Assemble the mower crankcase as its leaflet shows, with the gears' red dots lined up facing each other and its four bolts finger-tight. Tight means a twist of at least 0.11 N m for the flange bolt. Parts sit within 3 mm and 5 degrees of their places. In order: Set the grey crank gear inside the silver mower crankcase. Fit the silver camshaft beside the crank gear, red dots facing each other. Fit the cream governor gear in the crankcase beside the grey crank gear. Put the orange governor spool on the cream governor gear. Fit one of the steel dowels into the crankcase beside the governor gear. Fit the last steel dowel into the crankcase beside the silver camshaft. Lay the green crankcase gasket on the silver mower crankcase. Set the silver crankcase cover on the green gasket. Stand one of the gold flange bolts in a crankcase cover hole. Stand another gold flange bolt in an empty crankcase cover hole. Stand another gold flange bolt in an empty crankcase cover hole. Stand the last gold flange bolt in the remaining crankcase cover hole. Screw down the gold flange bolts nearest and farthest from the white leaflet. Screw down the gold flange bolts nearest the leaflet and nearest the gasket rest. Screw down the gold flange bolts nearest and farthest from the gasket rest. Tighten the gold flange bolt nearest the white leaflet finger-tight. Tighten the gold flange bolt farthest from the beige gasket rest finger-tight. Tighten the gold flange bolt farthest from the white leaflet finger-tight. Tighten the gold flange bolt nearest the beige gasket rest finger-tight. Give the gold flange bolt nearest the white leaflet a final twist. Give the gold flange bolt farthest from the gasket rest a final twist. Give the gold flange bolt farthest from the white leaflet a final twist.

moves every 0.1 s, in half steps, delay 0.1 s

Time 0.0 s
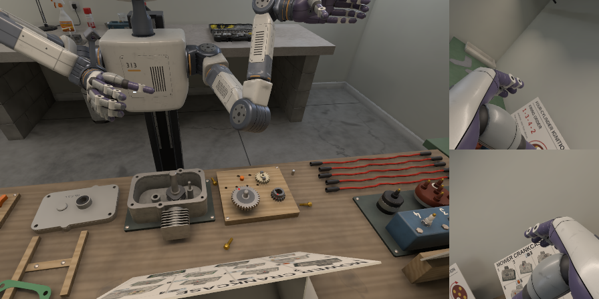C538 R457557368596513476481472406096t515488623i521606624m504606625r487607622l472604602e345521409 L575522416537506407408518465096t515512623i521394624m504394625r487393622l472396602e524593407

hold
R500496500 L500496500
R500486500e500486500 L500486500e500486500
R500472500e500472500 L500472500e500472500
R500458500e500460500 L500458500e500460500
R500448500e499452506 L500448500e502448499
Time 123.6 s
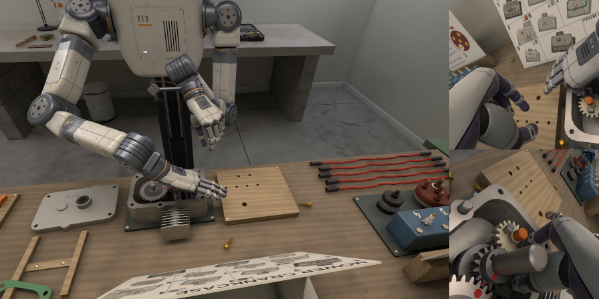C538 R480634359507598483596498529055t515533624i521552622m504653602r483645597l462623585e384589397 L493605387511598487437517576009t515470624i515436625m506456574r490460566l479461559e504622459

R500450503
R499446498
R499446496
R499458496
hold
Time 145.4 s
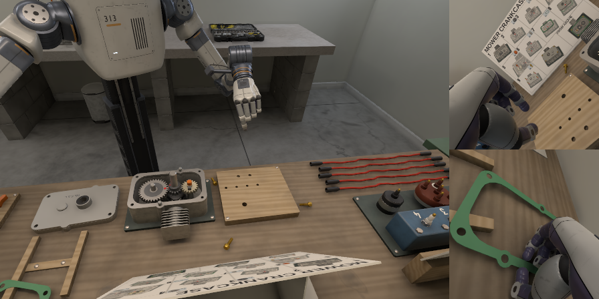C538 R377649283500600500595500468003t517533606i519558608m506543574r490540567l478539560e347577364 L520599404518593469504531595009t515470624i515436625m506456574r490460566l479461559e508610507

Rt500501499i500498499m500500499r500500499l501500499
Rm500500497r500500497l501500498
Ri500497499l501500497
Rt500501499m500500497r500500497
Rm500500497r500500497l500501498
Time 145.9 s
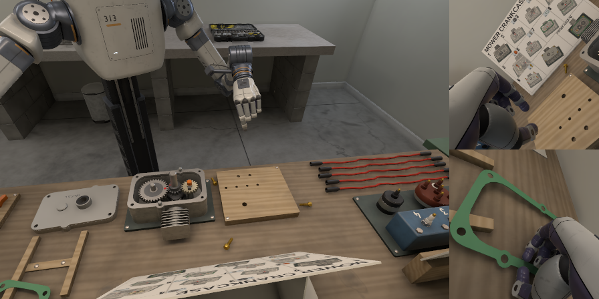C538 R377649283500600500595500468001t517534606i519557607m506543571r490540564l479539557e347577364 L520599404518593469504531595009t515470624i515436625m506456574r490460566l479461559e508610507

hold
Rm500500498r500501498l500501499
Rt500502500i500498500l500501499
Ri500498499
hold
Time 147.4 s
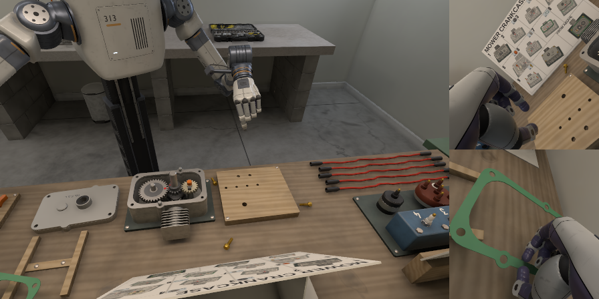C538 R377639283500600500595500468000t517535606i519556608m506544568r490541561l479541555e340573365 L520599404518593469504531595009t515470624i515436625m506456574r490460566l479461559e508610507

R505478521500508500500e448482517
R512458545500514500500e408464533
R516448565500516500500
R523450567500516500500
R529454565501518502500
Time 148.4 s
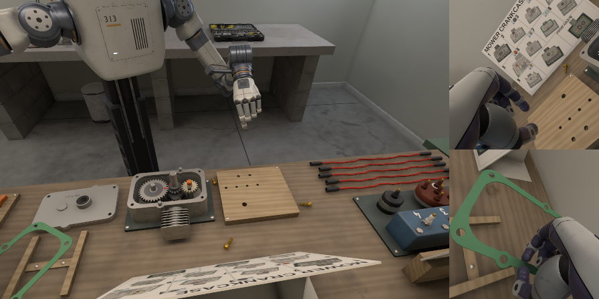C538 R390622311497600500580502440000t517535606i519556608m506544568r490541561l479541555e312550377 L520599404518593469504531595009t515470624i515436625m506456574r490460566l479461559e508610507

R544472574503528500500
R546476573504528502500
R548476572502528503500
R551476572501528502500
R553480568501528502500
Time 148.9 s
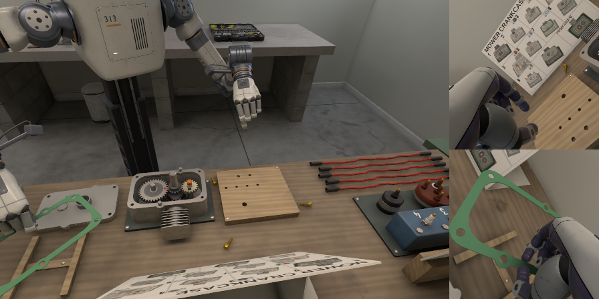C538 R401615330495600501563504423000t517535606i519556608m506544568r490541561l479541555e312548377 L520599404518593469504531595009t515470624i515436625m506456574r490460566l479461559e508610507

R554484567501526502500
R559486566501526502500
R560488565501526502500
R564492563502526503500e576584469
R565494562502524503500
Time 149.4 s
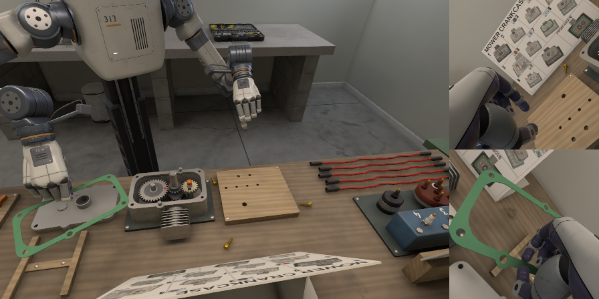C538 R416612347495600503544505410000t517535606i519556608m506544568r490541561l479541555e324566372 L520599404518593469504531595009t515470624i515436625m506456574r490460566l479461559e508610507

R568494562502524503500
R566496563502524503500
R568494562501524502500
R565494562501524502500
R565496557502522503500e615524483
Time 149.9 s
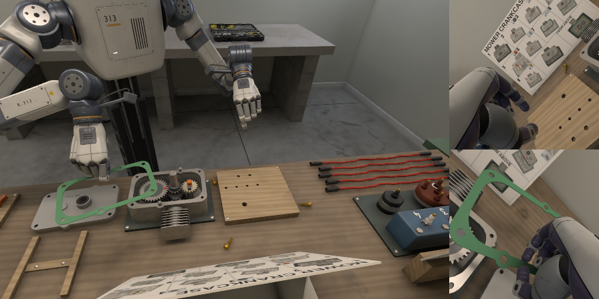C538 R431610361495600505526507404000t517535606i519556608m506544568r490541561l479541555e345581367 L520599404518593469504531595009t515470624i515436625m506456574r490460566l479461559e508610507

R562496554502518503500e603462459
R562498547501518502500e600418447
R563498544501518502500e602410453
R568500541501518502500e607426471
R571500538501514502500e606446491
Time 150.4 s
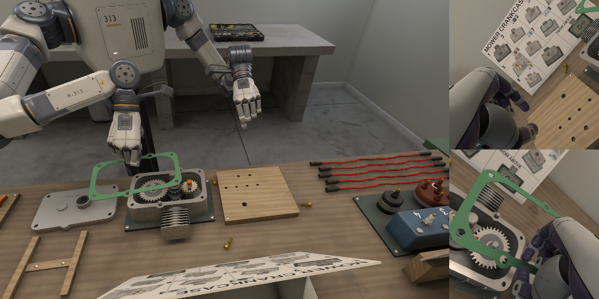C538 R449610375494600507507508401000t517535606i519556608m506544568r490541561l479541555e378570357 L520599404518593469504531595009t515470624i515436625m506456574r490460566l479461559e508610507

R569506535503512500500e596464504
R563512531503512500500e585470509
R547524521e559476507
R530536515500504500500e542482507
R515550507e521484502
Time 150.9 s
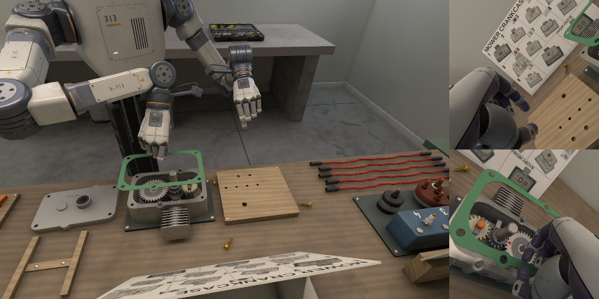C538 R463614382494599508499508400000t517535606i519556608m506544568r490541561l479541555e396562358 L520599404518593469504531595009t515470624i515436625m506456574r490460566l479461559e508610507

R504556502502502499500e514480500
R500542500e509482499
R498520501
hold
hold
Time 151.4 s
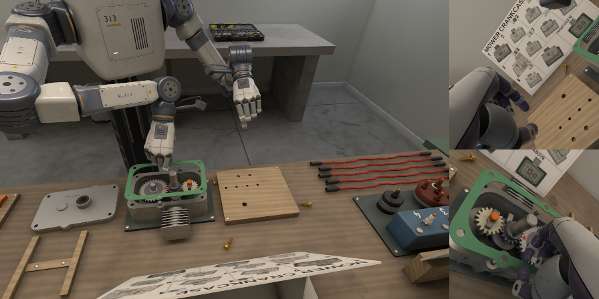C538 R464623382494599509498509400000t517535606i519556608m506544568r490541561l479541555e398559358 L520599404518593469504531595009t515470624i515436625m506456574r490460566l479461559e508610507

R499508498499500498500
R500518497
R500522497497500500500
R499520498
R500512500
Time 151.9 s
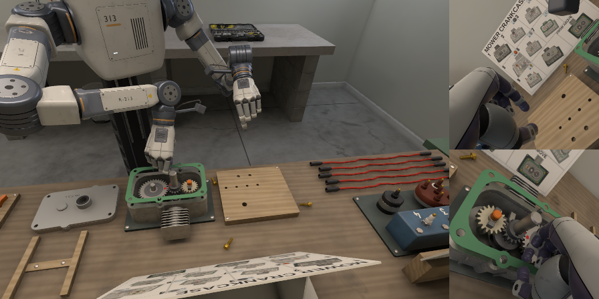C538 R464626382495600508498508400000t517535606i519556608m506544568r490541561l479541555e398561359 L520599404518593469504531595009t515470624i515436625m506456574r490460566l479461559e508610507

hold
R500500500
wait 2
R498504501499502498500
R498508501
R498510501
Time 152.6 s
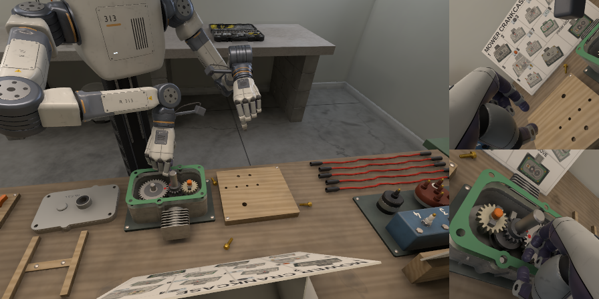C538 R463628382496600507497507400000t517535606i519556608m506544568r490541561l479541555e398562359 L520599404518593469504531595009t515470624i515436625m506456574r490460566l479461559e508610507

R502510499
R503510500t501502499i501497499
R501510502
R500506500
hold
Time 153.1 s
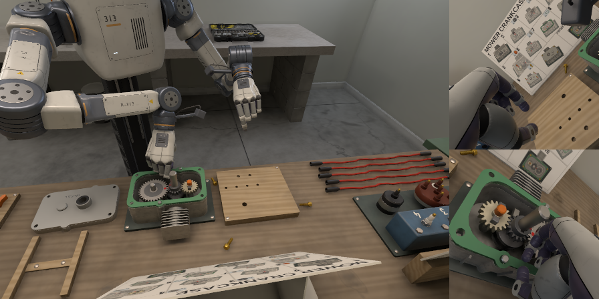C538 R463630382496600507497507400000t518534606i519556608m506544568r490541561l479541555e398564359 L520599404518593469504531595009t515470624i515436625m506456574r490460566l479461559e508610507

Rt500501500i500498499
Rm500500501r500500501l500499501
hold
Rt500501500i500499500
Rt500500499i501500500m500500499r500500499l500501499
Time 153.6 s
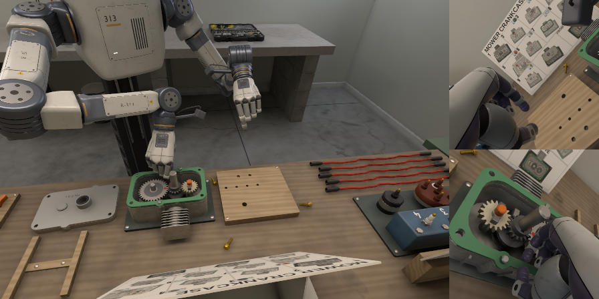C538 R463630382496600507497507400000t517534607i519556608m506543569r490541562l478540556e398564359 L520599404518593469504531595009t515470624i515436625m506456574r490460566l479461559e508610507

Rt500498500i500502500m500500499
Rt500495500i499505500
Rt500493500i499508500m500500501r500500501l501500501
Rt500495500m500500504r500500502l501499503
Rt500499500i499504500m500500505r500499503l501498503
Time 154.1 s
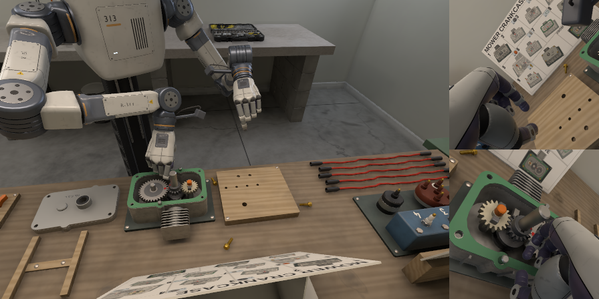C538 R463630382496600507497507400010t517528606i518563608m506543570r490541562l479540556e398564359 L520599404518593469504531595009t515470624i515436625m506456574r490460566l479461559e508610507

Rr500499503l500499503
R500496500m500500502r500500502
R500486500r500500502
R500472500
R500460500e503470493
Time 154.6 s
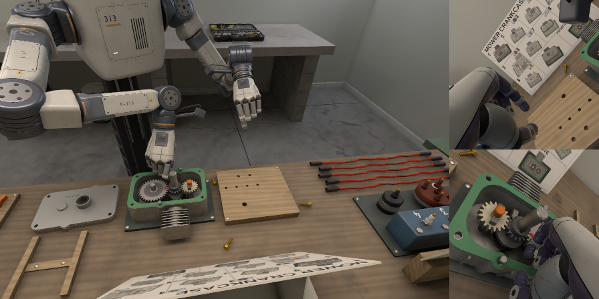C538 R463627382496600507497507400010t517529606i517565608m506543574r490540566l479539559e398562359 L520599404518593469504531595009t515470624i515436625m506456574r490460566l479461559e508610507

R500464500e505466494
Re505476497
R498496501501500502500
R500500500
hold
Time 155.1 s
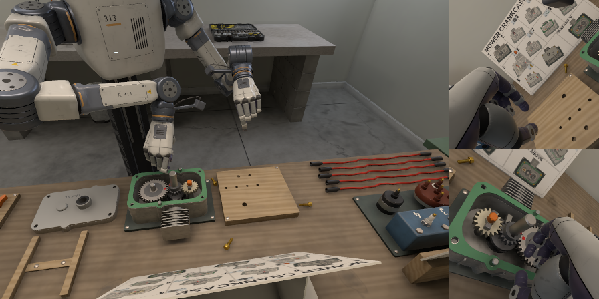C538 R463623382495600507497507400010t517529606i517565608m506543574r490540566l479539559e399558358 L520599404518593469504531595009t515470624i515436625m506456574r490460566l479461559e508610507

R500494500
R500468500e503462493
R500440500e509424491
R492426506e507406493
R480426514e499402496 Le500498500
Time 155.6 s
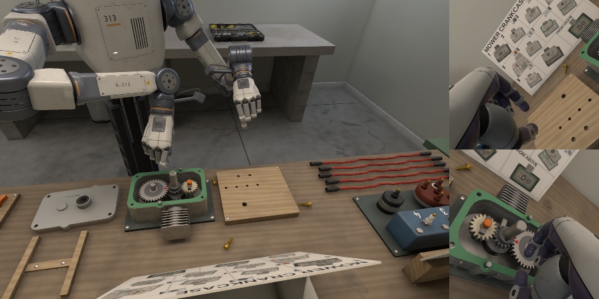C538 R463613382496600507497507400010t517529606i517565608m506543574r490540566l479539559e400546357 L520599404518593469504531595009t515470624i515436625m506456574r490460566l479461559e508610507

R463432524e492402499
R451442527e483414500
R463464521e486444500
R484486509
hold
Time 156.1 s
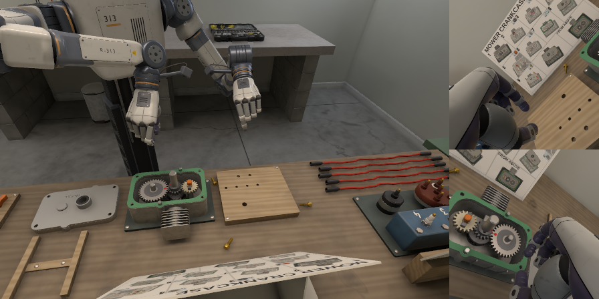C538 R455601387496600507497507400010t517529606i517565608m506543574r490540566l479539559e398529357 L520599405518593469504531595009t515470624i515436625m506456574r490460566l479461559e508610507

hold
hold
hold
R498500501 B501500499
B502503492
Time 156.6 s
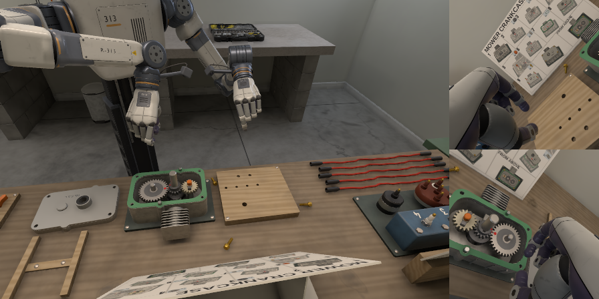C538 R455601387495600507497507400010t517529606i517565608m506543574r490540566l479539559e398529357 L520599404518593469504531595009t515470624i515436625m506456574r490460566l479461559e509610507

B505509480
B509516464
B513522451
B515528439
B515532431
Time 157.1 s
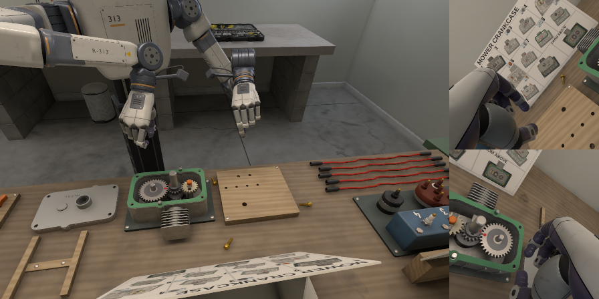C538 R451601383497600508484507402010t517529606i517565608m506543574r490540566l479539559e390529361 L518599391514593467516531594009t515470624i515436625m506456574r490460566l479461559e520610494

B515536425
B513537423
B511537424
B509535429
B506532437
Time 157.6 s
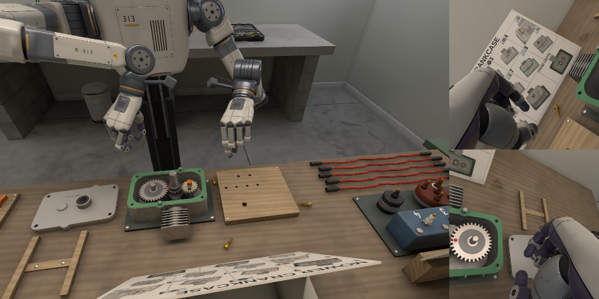C538 R441601380499600509458507409010t517529606i517565608m506543574r490540566l479539559e376529375 L508599370505593464541531586009t515470624i515436625m506456574r490460566l479461559e538610469

B503526448
B502519460
B501512475
B500505490
hold
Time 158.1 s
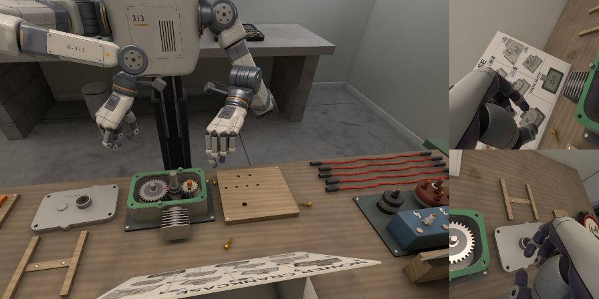C538 R436601381500600509447507415010t517529606i517565608m506543574r490540566l479539559e371529384 L501599363500593464551531580009t515470624i515436625m506456574r490460566l479461559e543610457

hold
hold
hold
hold
Rt500499502i500502503m500500502
Rt501492510i499510512m499502514
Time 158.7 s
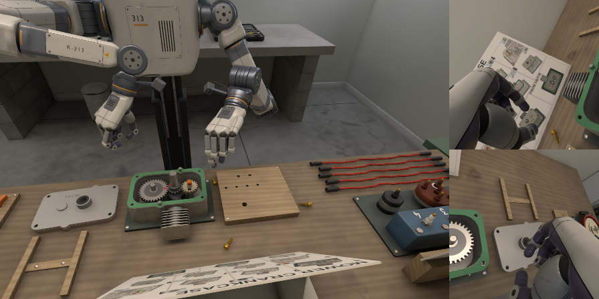C538 R436601381500600509447507415010t517529606i517565608m506543574r490540566l479539559e371529384 L501599363500593464551531580009t515470624i515436625m506456574r490460566l479461559e543610458

Rt500480517i500526517m498512534
Rt499467515i504534512m499542547
Rt500468507i506525504m501555535
Rt498480500i506511500m502549516
Rt498491498i504506499m501528502
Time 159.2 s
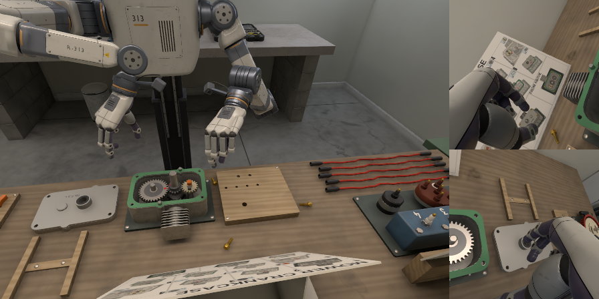C538 R436601381500600509447507415086t517493625i521601625m505588625r490540566l479539559e371529384 L501599363500593464551531580009t515470624i515436625m506456574r490460566l479461559e543610458

Ri502504499
Rm500504500
hold
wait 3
R469518483496500501500t500510501i500492501m500494500 L530492515502496499500
R438536468489498498500t500516501i500484501m500488500 L561486531502492496500
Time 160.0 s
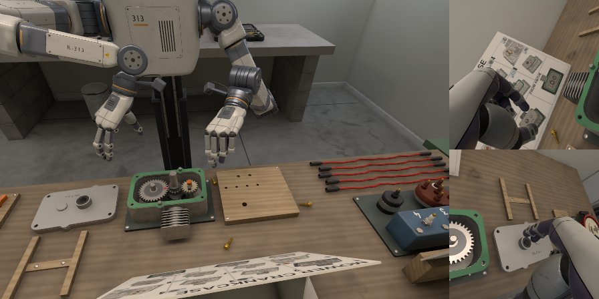C538 R436601381500600509447507415096t515488623i524605624m506607625r490540566l479539559e370529384 L501599363500593464551531580009t515470624i515436625m506456574r490460566l479461559e544610458

R428544467480498497500t500515501i500485501m500488500 L579488540502490496500
R442538477473498492500t500512500i500488500m500488500 L578496538502492496500
R455534481473500492500i500495500m500488500e459520514 L578506538502492496500
R459534480477500494500i500496500m500495500e460516513 L576512535502492496500
R460536477493500500500i500498500m500495500e463510514 L548512523
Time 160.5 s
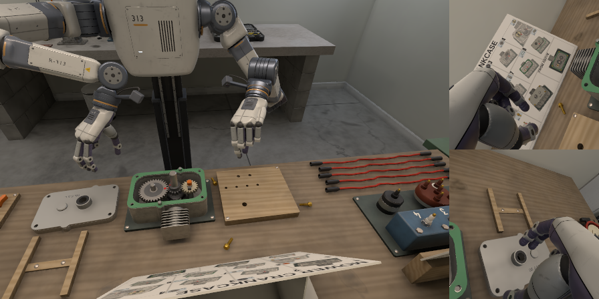C538 R421611373504599490448494415064t515508624i524586625m506587625r490540566l479539559e355535389 L521598373506594466546528585009t515470624i515436625m506456574r490460566l479461559e554606472

R456540475510500503500t500506500i500497500m500499500e463506516 L519504509
R450546467519500506500t500501500i500499500m500499500
R446554465522498507500m500499500
R441564465513498505500 L499502498500498500500
R441566468t500498500
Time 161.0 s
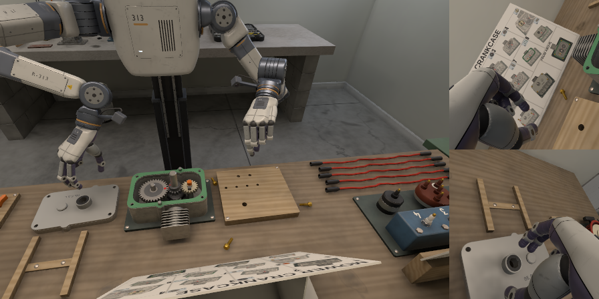C538 R409623366501600500449500414059t515511624i524584625m506585625r490540566l479539559e346538393 L525599375507594466545527585009t515470624i515436625m506456574r490460566l479461559e555606475

R459546480
hold
R499500498
hold
hold
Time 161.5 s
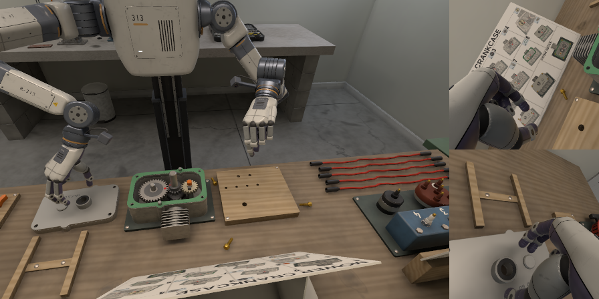C538 R402631362500600500449500414060t515509624i524584625m506585626r490540566l479539559e343541395 L525599375507594466544527586009t515470624i515436625m506456574r490460566l479461559e555606475

R505526497
R508550494
R507556495 L500500500
R503538498
R500520500
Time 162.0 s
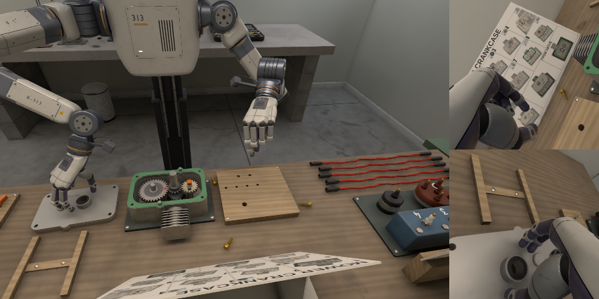C538 R403639361500600500449500414060t515509624i524584625m506585626r490540566l479539559e346547393 L525599375507594466544527586009t515470624i515436625m506456574r490460566l479461559e555606475

hold
hold
R500500500
hold
Rt500505500i500495500m500495500
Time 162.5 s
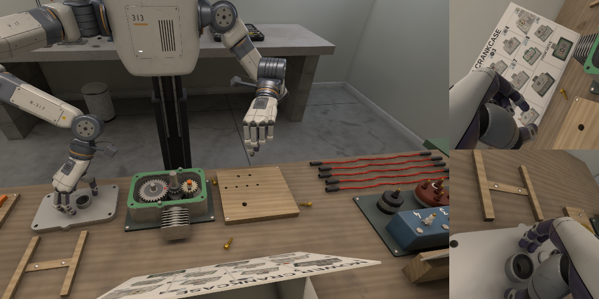C538 R403641361500600500449500414060t515509624i524584625m506584625r490540566l479539559e346547393 L525599375507594466544527586009t515470624i515436625m506456574r490460566l479461559e555606475

hold
Rt500505500i500495500m500495500
Rt500504500i500495500m500495500
Rt500504500i500495500m500495500
Rt500504500i500495500m500495500
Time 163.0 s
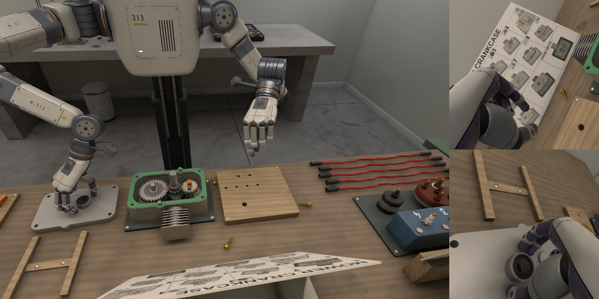C538 R403641361500600500449500414049t515515624i524578625m506579625r490540566l479539559e347547393 L525599375507594466544527586009t515470624i515436625m506456574r490460566l479461559e555606475

Rt500504500i500495500m500495500
Rt500504500i500495500m500495500
Rt500504500i500495500m500495500
Rt500504500i500495500m500495500
Rt500505499i499497499m500497499
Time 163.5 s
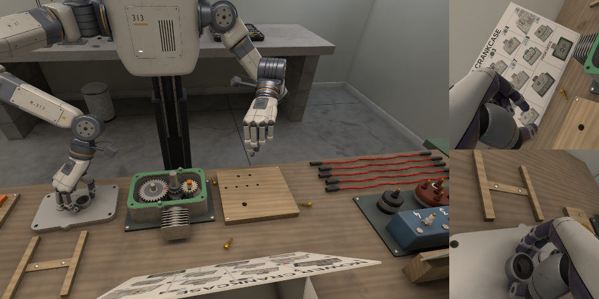C538 R403641361500600500449500414035t515520624i524570626m506570626r490540566l479539559e346547393 L525599375507594466544527586009t515470624i515436625m506456574r490460566l479461559e555606475

Rt501519496i499491498m500492497r500501498l500500498
Rt503531490i498485495m500486494r500500497l501500497
Rt503535488i498483495m500484493
Rt503535487i498481494m499482493r500500497l501501498
Rt503534488r500500497l501500498
R500494500l500500498
R500482500r500500497l500500498
